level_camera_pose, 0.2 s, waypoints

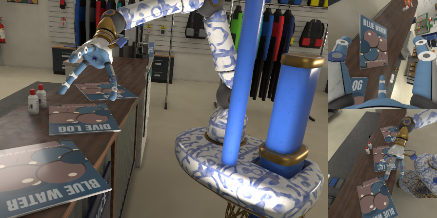R -192 186 737, -15 57 -81, -91 -40 -11, 142, tips 0 -82 146, 71 41 147, -71 41 147. Camera 366, 2 31 95, 100 -8 0
R452546434485557419409460489142t500500500i500500500m500500500

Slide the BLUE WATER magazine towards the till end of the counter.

done
